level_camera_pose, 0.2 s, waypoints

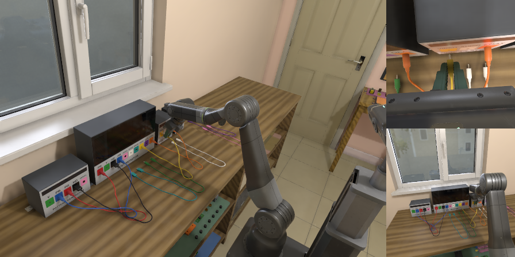R -51 779 1197, -35 91 23, 56 0 83, 10. Base. Camera 851, 6 52 85, 99 -11 0
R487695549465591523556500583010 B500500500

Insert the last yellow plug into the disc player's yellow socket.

R487695549465591523556500583000
